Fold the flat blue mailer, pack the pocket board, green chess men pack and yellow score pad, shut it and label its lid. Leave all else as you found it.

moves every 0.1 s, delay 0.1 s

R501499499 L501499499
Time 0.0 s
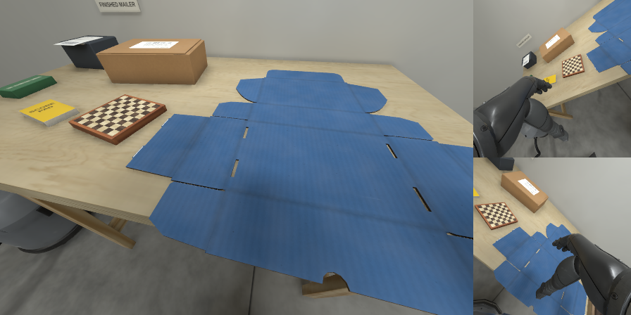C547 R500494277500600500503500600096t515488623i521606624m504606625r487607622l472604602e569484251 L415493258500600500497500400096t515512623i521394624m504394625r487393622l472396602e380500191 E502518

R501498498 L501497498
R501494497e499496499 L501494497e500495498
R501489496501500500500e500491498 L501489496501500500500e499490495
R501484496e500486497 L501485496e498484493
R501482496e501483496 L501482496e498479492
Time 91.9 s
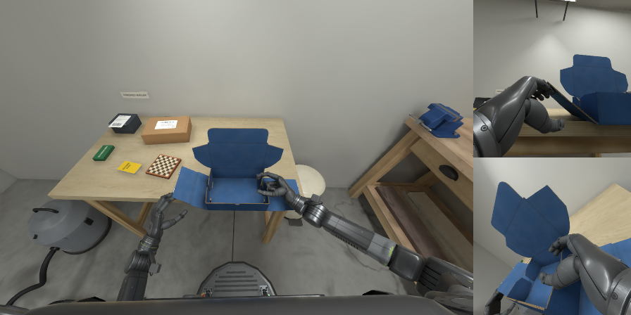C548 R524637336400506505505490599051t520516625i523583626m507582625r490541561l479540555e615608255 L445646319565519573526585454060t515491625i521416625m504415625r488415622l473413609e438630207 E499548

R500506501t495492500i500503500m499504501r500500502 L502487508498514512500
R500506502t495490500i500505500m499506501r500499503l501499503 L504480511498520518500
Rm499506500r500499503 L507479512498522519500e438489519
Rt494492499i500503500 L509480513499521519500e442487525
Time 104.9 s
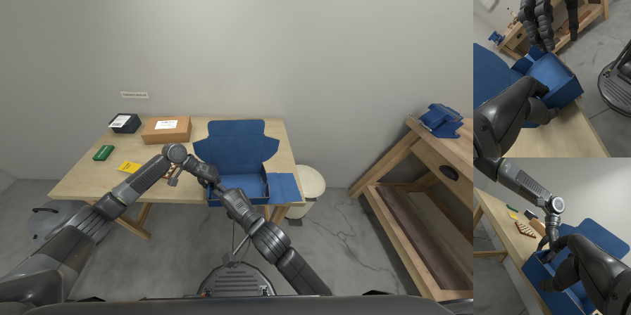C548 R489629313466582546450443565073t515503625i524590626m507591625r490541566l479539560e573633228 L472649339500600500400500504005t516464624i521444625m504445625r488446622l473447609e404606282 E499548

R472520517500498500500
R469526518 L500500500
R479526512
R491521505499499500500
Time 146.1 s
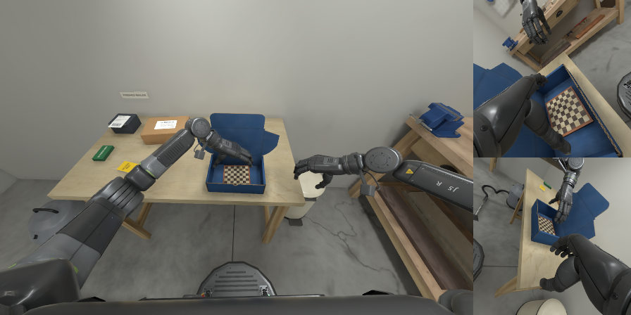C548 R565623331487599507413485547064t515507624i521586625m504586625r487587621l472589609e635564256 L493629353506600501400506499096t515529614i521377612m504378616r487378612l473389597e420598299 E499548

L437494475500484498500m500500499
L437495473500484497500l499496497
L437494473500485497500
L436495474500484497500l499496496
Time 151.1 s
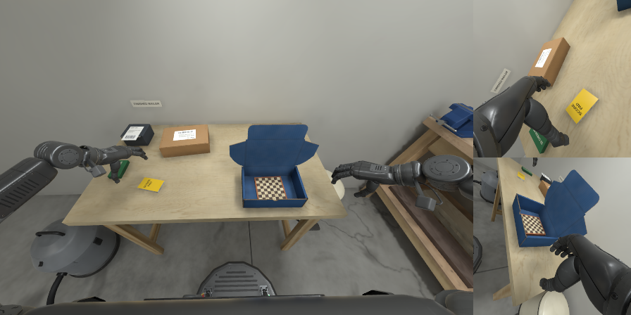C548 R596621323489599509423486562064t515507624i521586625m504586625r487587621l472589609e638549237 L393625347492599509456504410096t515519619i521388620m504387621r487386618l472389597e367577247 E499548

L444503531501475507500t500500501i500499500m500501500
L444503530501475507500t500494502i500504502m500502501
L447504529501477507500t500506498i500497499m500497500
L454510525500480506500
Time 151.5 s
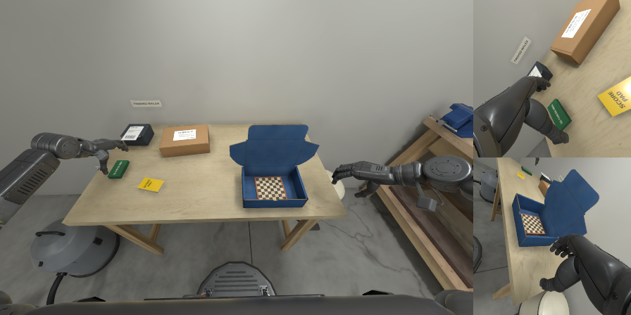C548 R596621323489599509423486562064t515507624i521586625m504586625r487587621l472589609e639549236 L371626358482598505488502401096t515513621i521390622m504389622r487386618l472389597e371582254 E499548

L465518520500485505500m500498499
L479530512500491503500
L492536505500496502500
L499528501
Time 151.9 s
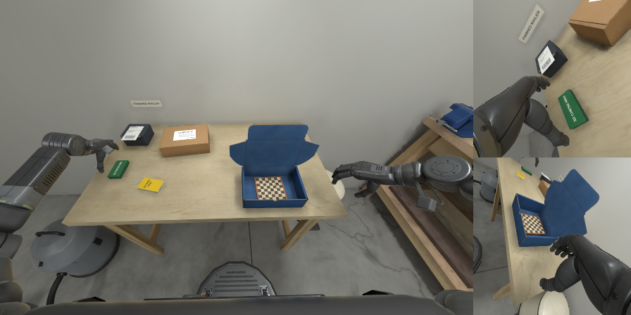C548 R596621323489599509423486562064t515507624i521586625m504586625r487587621l472589609e639549236 L358634365477597500507502400096t515518619i521387620m504387621r487386618l472389597e376587263 E499548

hold
hold
hold
hold
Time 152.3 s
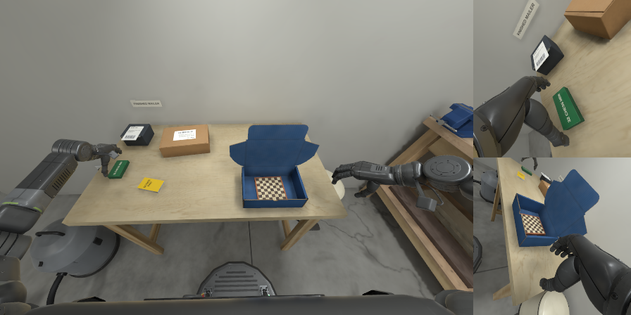C548 R596621323489599509423486562064t515507624i521586625m504586625r487587621l472589609e639549236 L358640365476597500507502400096t515519619i521387620m504386621r487386618l472389597e378590264 E499548

hold
R500500501
L500499501
hold
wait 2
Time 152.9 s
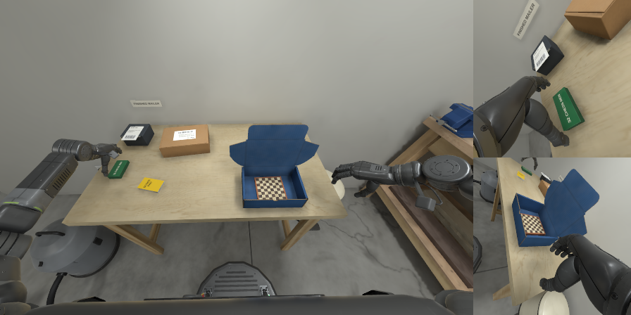C548 R596621323489599509423486562064t515507624i521586625m504586625r487587621l472589609e639549237 L358639365476597500507502400096t515519619i521387620m504386621r487386618l472389597e378590264 E499548

L501510501501501500500
L502521503
L502526503
L500521502
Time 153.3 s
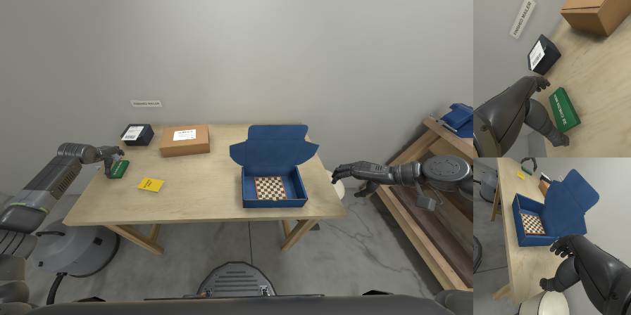C548 R596621323489599509423486562064t515507624i521586625m504586625r487587621l472589609e639549237 L358645366476597501506503400096t515519619i521387620m504386621r487386618l472389597e379591265 E499548

L500518501
L500517500
L500511500
L500504499
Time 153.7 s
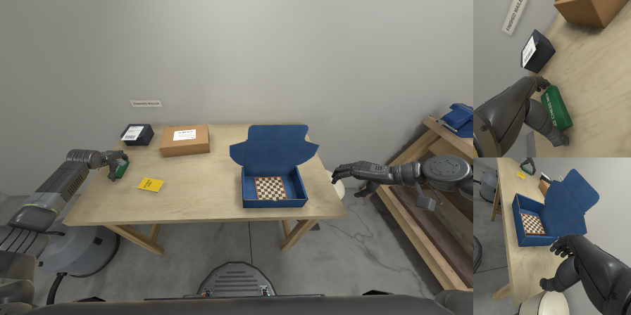C548 R596621323489599509423486562064t515507624i521586625m504586625r487587621l472589609e639549237 L358652367476597501506503400096t515519619i521387620m504386621r487386618l472389597e382594266 E499548

hold
hold
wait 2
Lt500497502i500504502m500503502r500504502l500504503
Lt500495503i500506503m500505503r500506503l500506504
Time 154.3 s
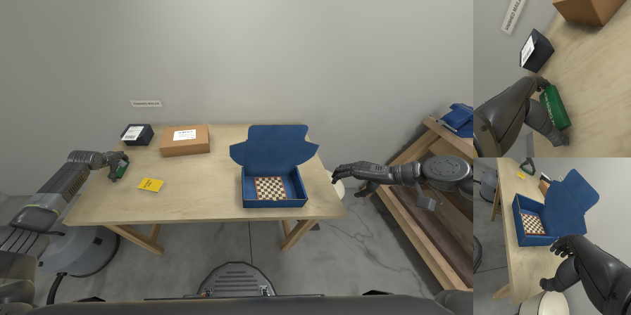C548 R596621323489599509423486562064t515507624i521586625m504586625r487587621l472589609e639549237 L358653367476597501506503400096t515519619i521387620m504387621r487386618l472389597e382595266 E499548

Lt500495503m500505503l500505504
Lt500495502i500505502m500505502r500505502l500504503
Lt500494502i500504502m500505501r500504501
Li500499500m500505501r500504501l500503502
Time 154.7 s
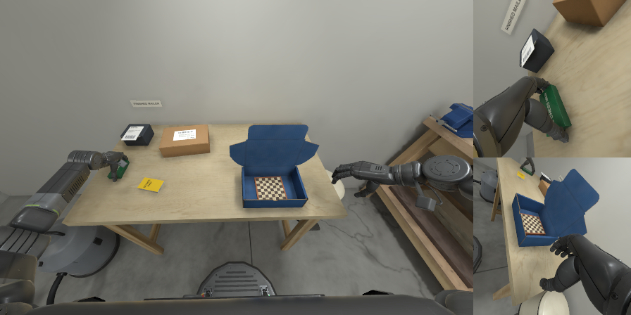C548 R596621323489599509423486562064t515507624i521586625m504586625r487587621l472589609e639549237 L358653367476597501506503400096t515513623i521393623m504393625r488393621l472396602e382595266 E499548

Lt501500500m500504500r500506500
Lt500501500m500505500
Lm500505500r500501500l500503501
Lm500506500r500498500l500504502
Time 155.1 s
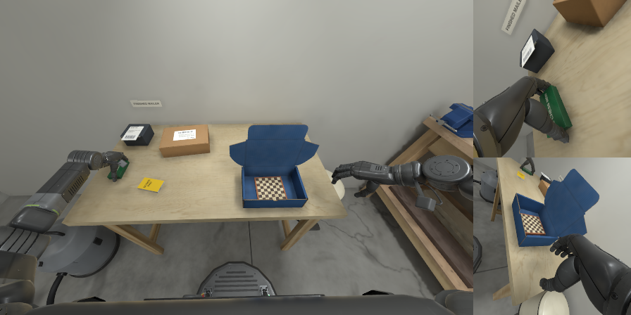C548 R596621323489599509423486562064t515507624i521586625m504586625r487587621l472589609e639549237 L358652367476597502506503400096t515515622i521392623m504399625r488399621l472398604e382595266 E499548

Lt500492502i500504501m500501500r500501500
Lt500485504i500507502m500502500
Lt500478506i500510503m500504501r500503501
Lt501482505i500506502m500503500
Lt501489504i500503501m500502500
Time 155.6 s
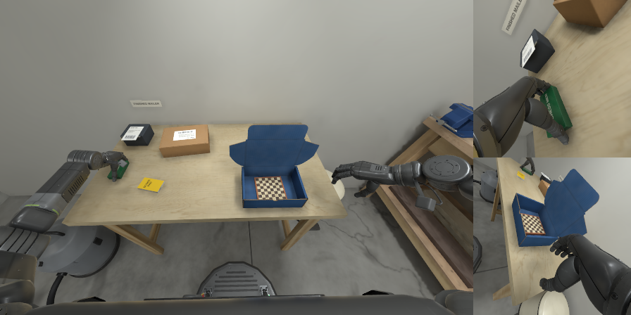C548 R596621323489599509423486562064t515507624i521586625m504586625r487587621l472589609e638549237 L358652367476597502506503400096t515515621i521394624m504399625r488399622l472402605e382595266 E499548

Lr500501500
L499500500t500493502
L499491500
L499478500
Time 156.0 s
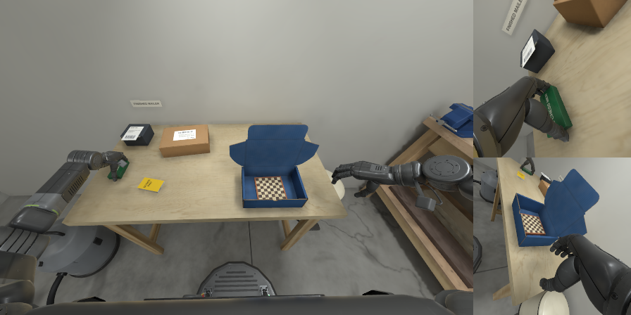C548 R596621323489599509423486562064t515507624i521586625m504586625r487587621l472589609e638549237 L358652367476597502506503400096t516513623i520394624m504399625r488399622l472402605e382595266 E499548

L500460500
L502448499500501500500t499490503i501502501m500503501r500502500
L510448497500503500500
L522457494500506500500t499488503i501504501m500504500
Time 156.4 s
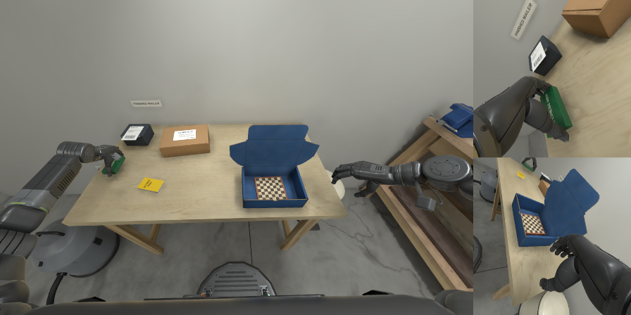C548 R596621323489599509423486562064t515507624i521586625m504586625r487587621l472589609e639549237 L358640366476597501506503400096t516513623i521395624m504399625r488399622l472402605e379590264 E499548

L540473488500510500500e488488485
L553485484500514500500t498487503i500506502m500506500r500504501
L562495480499516500500
L566498480499517499500t499486503i500507502m500507501r500505501
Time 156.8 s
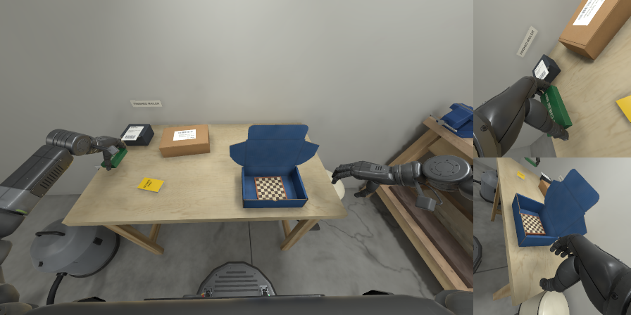C548 R596621323489599509423486562064t515507624i521586625m504586625r487587621l472589609e639549237 L372627363475597505493503400096t516511623i521395624m504398625r487398621l472402605e374585259 E499548

L567499480500518499500t499485503
L568498480500518499500
L567499480500518500500
L567499480499518500500
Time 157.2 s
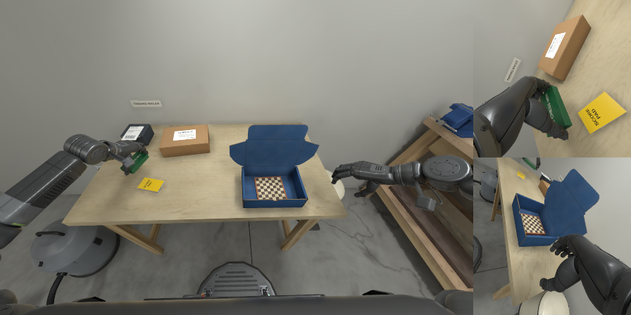C548 R596621323489599509423486562064t515507624i521586625m504586625r487587621l472589609e639549237 L398627355477597510470503405096t515510624i521396625m504399626r487399622l472402605e373586255 E499548

L567499480499518500500
L567498480500517499500
L566498480500517499500
L567498480500518499500
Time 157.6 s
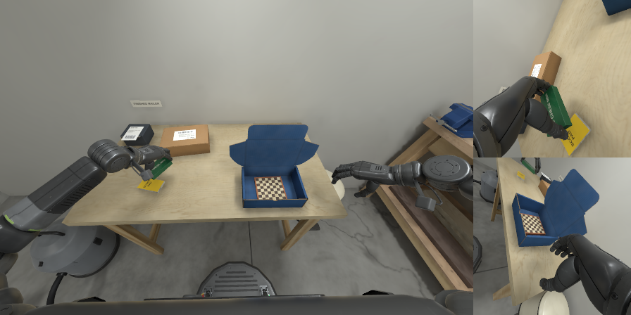C548 R596621323489599509423486562064t515507624i521586625m504586625r487587621l472589609e638549237 L424626348480597515448502414096t515510624i521396625m504399626r487399622l472402605e376590258 E499548

L566498481500518500500
L566499481500518500500
L566499482500517500500
L567499484499518499500
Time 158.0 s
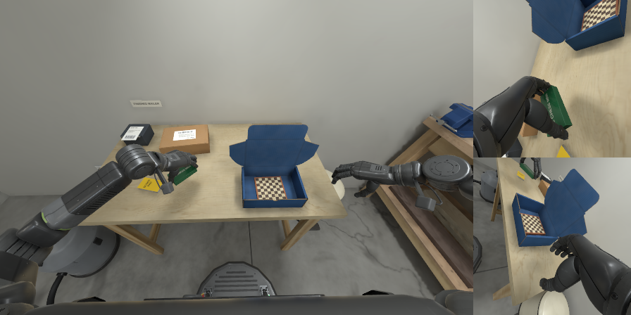C548 R596621323489599509423486562064t515507624i521586625m504586625r487587621l472589609e638549237 L451626341484597520429502430096t515510624i521396625m504399626r487399622l472402605e383597266 E499548

L566499488499517499500
L566500491500518499500
L568501494500518500500
L568502498500518500500
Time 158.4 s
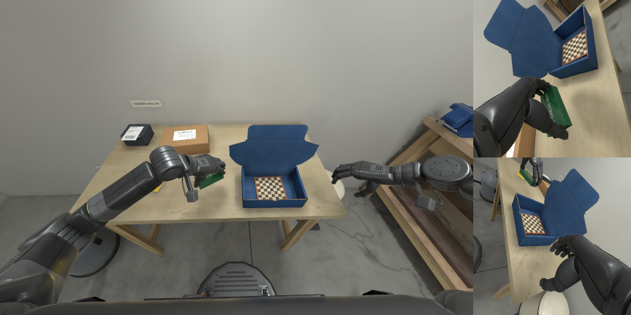C548 R596621323489599509423486562064t515507624i521586625m504586625r487587621l472589609e638549237 L478626336489597522414502448096t515510624i521396625m504399626r487399622l472402605e398604278 E499548

L568502501500517499500
L567503502500517499500m500508500r501505501
L567503503500517499500
L568502503501518500500
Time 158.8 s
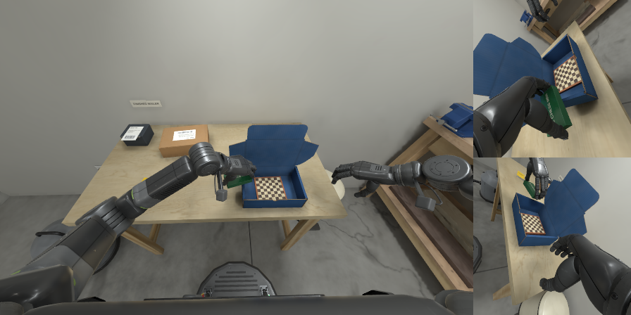C548 R596621323489599509423486562064t515507624i521586625m504586625r487587621l472589609e638549237 L505628336495597524405502470096t515510624i521396625m504399625r487399622l472402605e417607290 E499548

L567502503501518499500
L563502503500516499500
L541502502500510499500
hold
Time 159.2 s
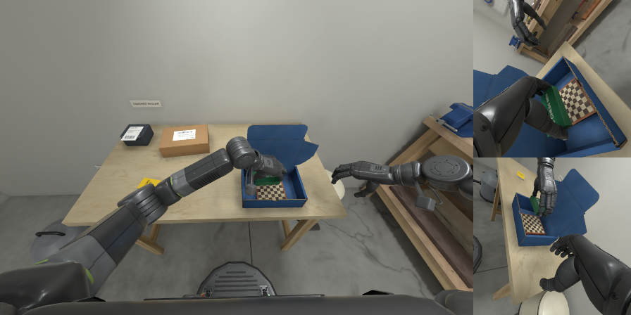C548 R595621323489599509423486562064t515507624i521586625m504586625r487587621l472589609e638549236 L532629337500597524400502494096t515510623i521396625m504399625r488399622l472402605e439603298 E499548

L500499500
L496498499500500499500
hold
hold
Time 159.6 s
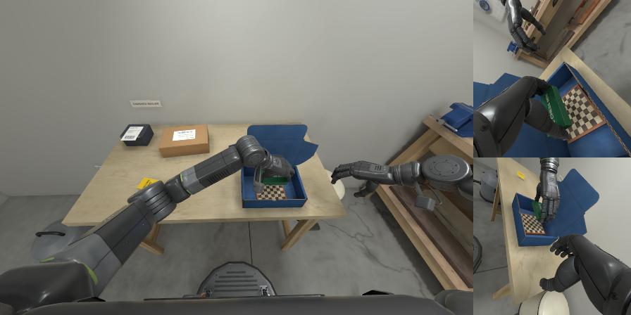C548 R595621323489599509423486562064t515507624i521586625m504586625r487587621l472589609e638549237 L536629338502597524400502497096t515510623i521396625m504399625r488399622l472402605e442603299 E499548

L500512501
L500525503
L498532503500501500500
L498529502
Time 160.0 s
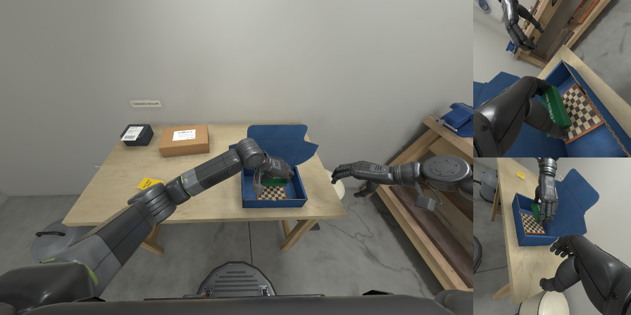C548 R595621323489599509423486562064t515507624i521586625m504586625r487587621l472589609e638549237 L536634338502597524400502498096t515510623i521396625m504399625r488399622l472402605e442604298 E499548

L498523501
L499518500
L500515500
L500514499
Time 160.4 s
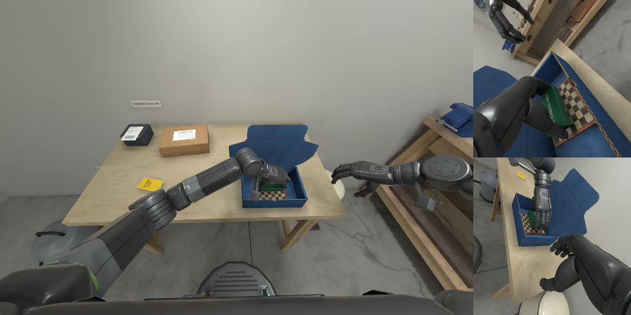C548 R595621323489599509423486562064t515507624i521586625m504586625r487587621l472589609e638549236 L536644339502597524400502499096t515510623i521396625m504399625r488399622l472402605e442607295 E499548

L499509499
hold
hold
hold
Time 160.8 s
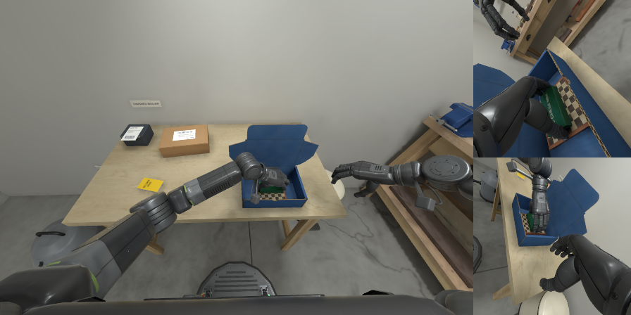C548 R595621323489599509423486562064t515507624i521586625m504586625r487587621l472589609e638549237 L536648339502597524400503499096t515510623i521396625m504399625r488399622l472402605e442609294 E499548

Lt499489502i500503501m500505500r500503501
Lt500497501i500501500m500502500r500501500
Lt500501500i500499500m500499500r500499500
L499500500t500501500m500499500r500499500l500499499
Lt500501500i500499500m500498500r500498500l500498499
Li500499500m500498500r500498500l500497499
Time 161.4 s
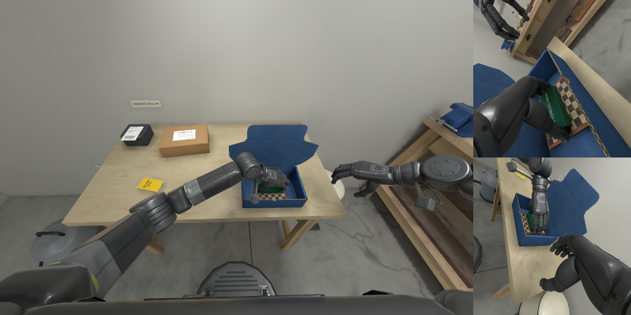C548 R595621323489599509423486562064t515507624i521586625m504586625r487587621l472589609e638549237 L536648339502597524400503499096t516514623i521394624m504397625r488398622l472402605e442609294 E499548

Lt500503498i500496498m500495499r500495499l500495497
Lt500509495i500493495m500490496r500490496l500492494
Lt499508496i500492495l500491494
Lt500503498l499491494
